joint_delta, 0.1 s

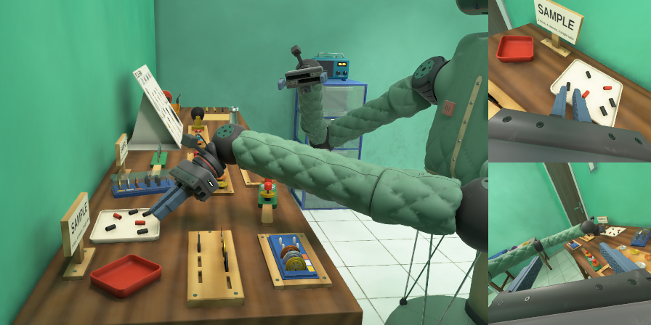R joints 36 47 -21 139 -98 43 10, 596 -93 260, 38 92 -7, 90 -39 -19, 110. L joints 72 43 -73 94 -156 79 75, 993 304 43, 75 33 -57, 40 -92 -1, 13. Torso joints 484. Base. Camera 962 1151 383, -16 -95 -27, -99 16 2

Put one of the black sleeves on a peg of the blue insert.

L498500500498498497500500 B500500500
